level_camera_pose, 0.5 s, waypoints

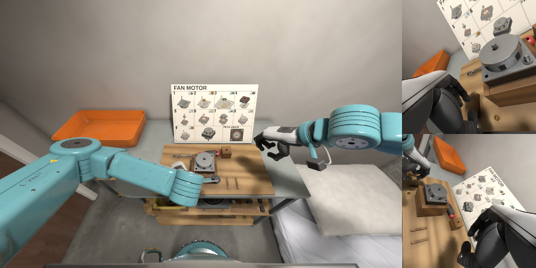R 217 376 261, 0 100 0, -60 0 80, 5, tips 17 32 107, 18 61 108, 7 43 74. L -71 504 220, 0 100 0, 49 0 -87, 10, tips 17 -27 106, 18 -62 107, 6 -43 74. Base. Head 0 47. Camera 575, 0 73 68, 100 0 0
R554594315500600500440500580005t500500500i500500500m500500500 L482626305500600500549500413010t500500500i500500500m500500500 B500500500 E500500

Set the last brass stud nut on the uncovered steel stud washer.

R559593314500600500436500576005 L488633304500600499560499420006t500497500 E501500
